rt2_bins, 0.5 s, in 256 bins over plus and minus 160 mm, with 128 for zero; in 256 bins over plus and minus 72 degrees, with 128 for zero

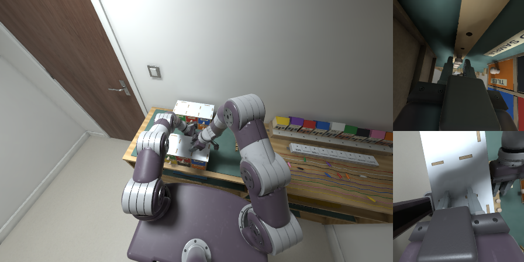R 392 120 176, -1 51 -86, 100 0 -1, 40. L 541 103 42, 1 -71 -70, 100 0 1, 27. Base. Camera 12 16 869, 58 12 -81, 20 -98 0

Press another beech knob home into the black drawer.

0 128 128 128 128 128 128 146 128 128 131 128 128 128 255 128 128 128
